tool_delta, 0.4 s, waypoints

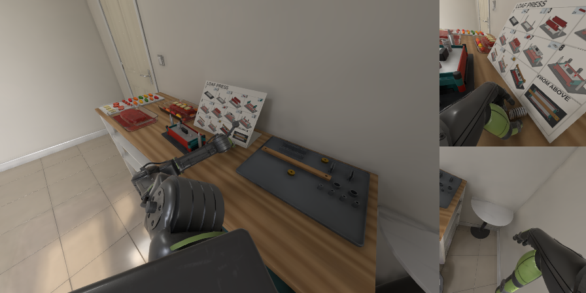R 339 133 -272, 0 100 0, 94 0 33, 96, tips 15 -12 123, 21 106 124, 4 106 125, -13 107 122, -28 104 102. L 61 479 655, 56 71 43, 60 1 -80, 21, tips 15 -22 124, 15 -73 126, 6 -43 75, -10 -40 66, -21 -39 59. Base. Head 71 37. Camera 498, 0 61 80, 100 0 0

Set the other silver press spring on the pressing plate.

Rt500500500 L494500505500500500499t500500500i499501500m500500501r500500501l500500500 B500500500
